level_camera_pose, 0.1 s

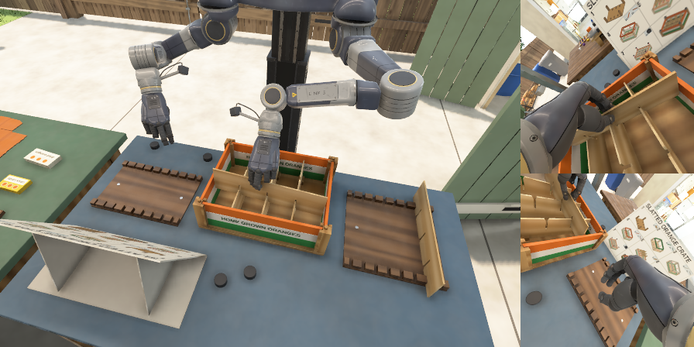R -281 577 694, 0 100 0, 27 0 -96, 17, tips 15 31 124, 23 63 125, 7 63 125, -10 40 66, -21 39 59. L 2 610 538, 1 100 -7, 25 6 97, 0, tips 15 -40 124, 24 -53 125, 8 -54 126, -10 -42 56, -22 -42 51. Base. Camera 749, 1 73 69, 100 -1 0
R430644423500600500527500404017t500500500i500500500m500500500r500500500l500500500 L500653384501600493525506597000t500500500i500500500m500500500r500500500l500500500 B500500500

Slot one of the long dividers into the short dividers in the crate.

Rt500499500r500500499 L500656384t502480492i497511495m498509495
